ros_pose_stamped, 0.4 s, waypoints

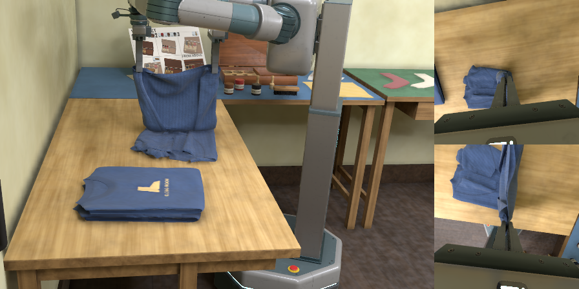R 318 143 252, 0 0 -100, 40 -92 0, 7. L 581 258 253, 0 0 -100, 40 -92 0, 4. Base. Camera -171 2014 710, 22 -90 -37, -96 -26 5
right_pose: {position: {x: 0.3178, y: 0.1432, z: 0.2519}, orientation: {x: 0.979, y: 0.206, z: -0.001, w: 0.001}}
right_gripper: {position: 0.0066}
left_pose: {position: {x: 0.5814, y: 0.2584, z: 0.2533}, orientation: {x: 0.979, y: 0.205, z: 0.000, w: 0.000}}
left_gripper: {position: 0.0044}
base: {forward: 0.0000, left: 0.0000, turn_left: 0.000}

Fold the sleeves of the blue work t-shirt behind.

right_pose: {position: {x: 0.3130, y: 0.1645, z: 0.2518}, orientation: {x: 0.974, y: 0.228, z: 0.002, w: 0.000}}
left_pose: {position: {x: 0.5695, y: 0.2939, z: 0.2529}, orientation: {x: 0.974, y: 0.227, z: 0.001, w: -0.005}}
left_gripper: {position: 0.0055}
base: {forward: -0.0018, left: -0.0035, turn_left: -0.040}
